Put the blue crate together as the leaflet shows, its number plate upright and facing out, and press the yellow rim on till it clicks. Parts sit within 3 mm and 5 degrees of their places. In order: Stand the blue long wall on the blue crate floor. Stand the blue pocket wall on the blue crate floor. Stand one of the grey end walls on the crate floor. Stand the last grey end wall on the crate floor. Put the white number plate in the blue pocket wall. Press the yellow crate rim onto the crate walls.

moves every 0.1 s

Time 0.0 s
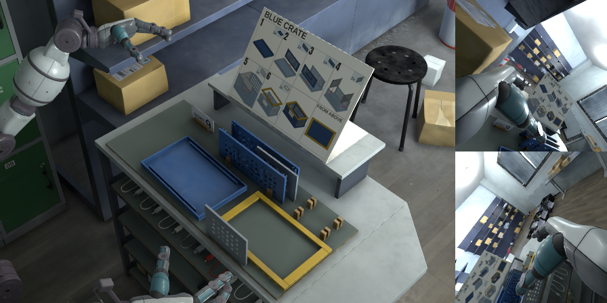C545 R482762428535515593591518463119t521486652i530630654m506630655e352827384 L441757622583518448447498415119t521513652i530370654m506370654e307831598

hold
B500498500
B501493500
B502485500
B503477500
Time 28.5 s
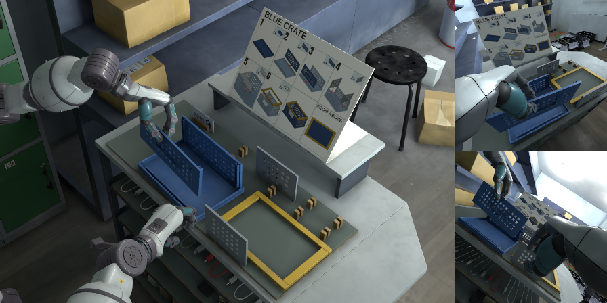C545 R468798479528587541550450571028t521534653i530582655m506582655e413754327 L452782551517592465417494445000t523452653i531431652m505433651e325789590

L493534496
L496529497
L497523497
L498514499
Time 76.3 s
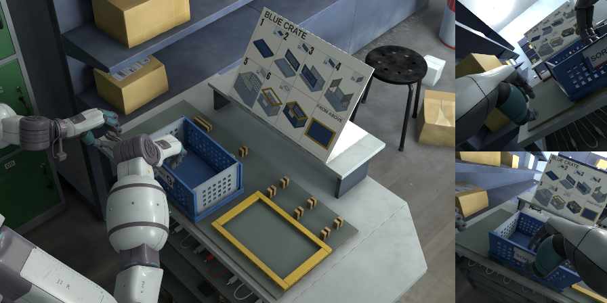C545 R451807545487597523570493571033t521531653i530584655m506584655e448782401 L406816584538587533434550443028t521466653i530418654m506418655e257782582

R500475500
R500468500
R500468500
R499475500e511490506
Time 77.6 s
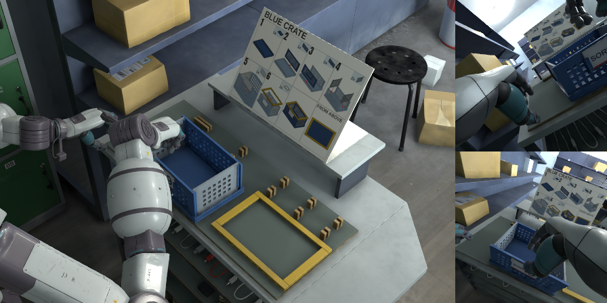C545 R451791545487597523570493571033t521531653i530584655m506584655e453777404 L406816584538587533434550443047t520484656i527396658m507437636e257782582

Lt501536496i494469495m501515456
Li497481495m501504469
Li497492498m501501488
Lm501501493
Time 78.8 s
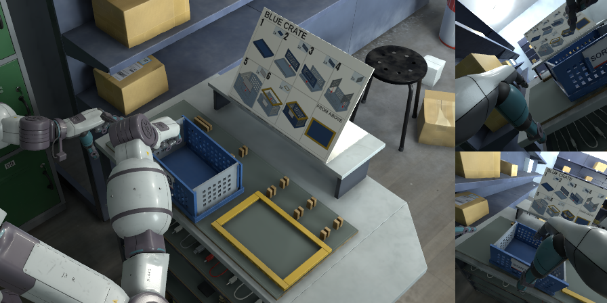C545 R451791545487597523570493571081t522490653i522626654m508556598e453777404 L406816584538587533434550443085t521513652i521371653m509445593e257782582

Rm500499492
Rm500499496
hold
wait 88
R504501496t500505501i500499500 L504492498t500495501i500501500
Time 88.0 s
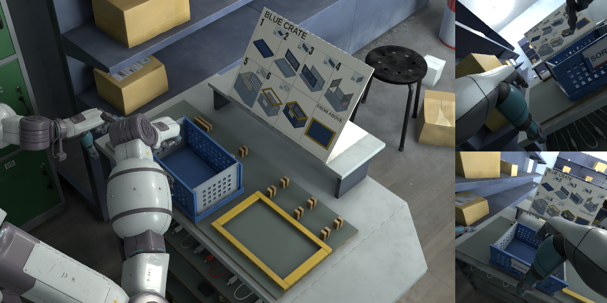C545 R451791545487597523570493571084t521486652i522626654m508555593e453777404 L406816584538587533434550443085t521513652i521371653m509445593e257782582

R509502491499500499500t500509502i500496501 L508482496t500490501i500504501
R515503485t500511501i500493500 L514469494499500501500t500488501i500507501
R520503480499500499500t500511500i500493499 L519462491498500502500t500488501i500506501e531508509
R525505475498500499500t500511500i500493499 L528458488498500503500t500489500i500506499e547515508
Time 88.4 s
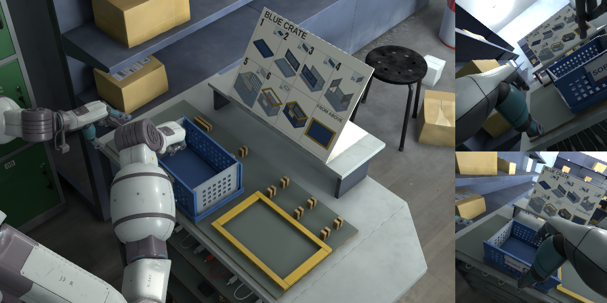C545 R455792541488597522570493571070t521496653i522618656m508555593e454775398 L410808582537587532434549443069t522503653i522381656m509445593e264785584

R528506471497501499500t500511500i500492499 L537462484498500503500t500489500i500505498e560522502
R530507470498501498500t500511500i499491500 L545472480497500504500t500490499e572528493
R531506469498501498500t500510496i499490496 L551483477496499504500t500490494i499504499e577527486
R531507469498501498500t501510489i501490490 L553492475496499505500t502488486i500507500e578524482
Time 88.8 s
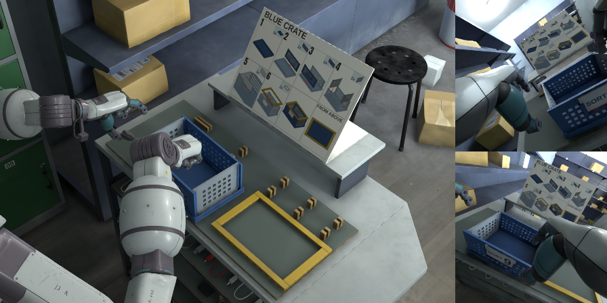C545 R467794530491598519571493570051t521510653i521607654m508555593e454769386 L426794576533590529432544441053t522490653i522388654m509445593e290795583

R531506469497501499500t502510484i502490485 L554495476496500505500t502489483i500510497e576518480
R530508469497501499500t502507486i503491485 L554497476496500505500i501511490e572513479
R531506469498501498500t501507489i502491490 L554496477496500504500t501495492i502510485e570508478
R531506469498501498500t501508495i502490496 L554496476496500504500t501493497i503509484e567503478
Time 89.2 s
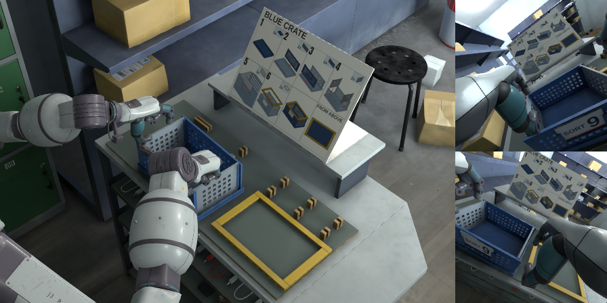C545 R480797517493599515571494570032t524522637i524593638m508555593e454762375 L447792566527593524430536438033t524477636i522401648m509445593e321800576

R530507468498500498500t500510497i501492499 L553497476496499504500t500494498i502509490e565500477
R531506469498500498500t500499500i500499499 L554496476497499504500t500494500i502509496e563495476
R531507469497501498500t500500499i500499499m500500497 L554498476496500504500t500502502i500499501e559492476
R531506469t500496500i500498500m500499500 L554500476496500504500t500501499i500502499m500500498e556490475
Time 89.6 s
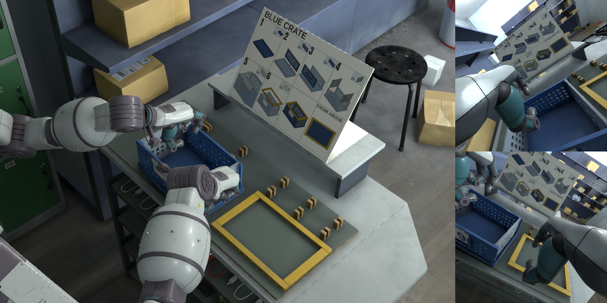C545 R494800503497599512572494569023t524527633i525586635m508555592e453756366 L472791556520596518428527436021t524470634i525412636m509445593e346799567

R530507469498501499500t500502500m500500501 L554501476496500504500t500505499i500503499m500501500e553488474
R531507469498501498500t500504500 L554502476496500504500t500500499i501506499e551486474
R531506469497501498500 L554503477496500503500t500496500m500500501e548483474
R531507469497501498500 L553508477496499503500t500496500e545482473
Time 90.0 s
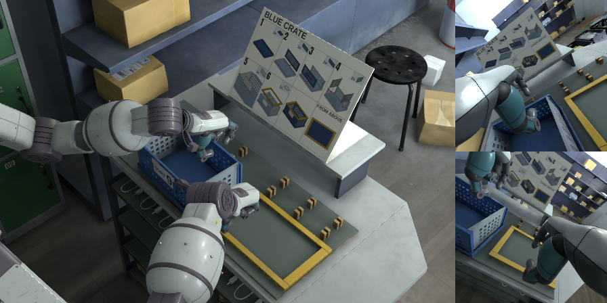C545 R506803492499600509572495569019t524530633i526583635m508554593e452750359 L491792547514598513427519435022t524473633i525415635m509446593e368793557

R530506469498501498500i500498499m500500499 L553509477497499503500t500496500i500501500
R530507469498501498500i500501500m500500499 L552514477497500503500t500501500i500501500e541477475
R529508469498501498500t500499500i500499500 L551518477496500503500t500497499i500505499m500500498e540470488
R528511472498501498500t500502500i500498500m500500499 L547523480496500503500t499500500i499500500m500500501e537463502
